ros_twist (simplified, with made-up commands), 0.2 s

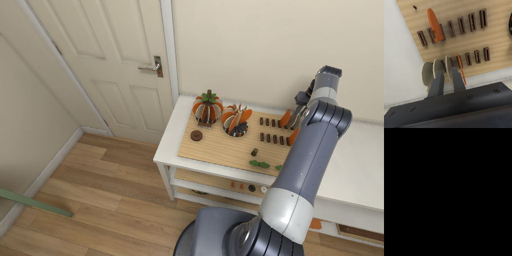R 699 -242 973, 0 0 -100, 0 100 0, 20. Base. Camera 15 169 1589, 60 14 -79, 22 -97 0

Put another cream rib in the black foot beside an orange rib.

twist: {linear: {x: 0.000, y: -0.005, z: 0.001}, angular: {x: 0.00, y: 0.00, z: 0.00}}
gripper: {position: 0.020}
cmd_vel: {linear: {x: 0.000, y: 0.000}, angular: {z: 0.00}}
